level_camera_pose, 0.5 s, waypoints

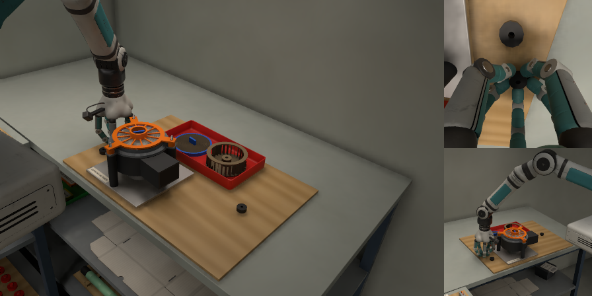R -267 627 1002, 0 100 0, -7 0 100, 23, tips 0 -19 147, 18 -6 146, 12 16 147, -12 16 147, -18 -6 147. Base. Camera 652, 4 53 84, 100 -7 0
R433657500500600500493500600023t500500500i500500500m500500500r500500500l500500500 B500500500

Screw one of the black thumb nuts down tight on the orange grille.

R433654500500600500493500600006t500511494i487504493m491488492r509488492l513505492
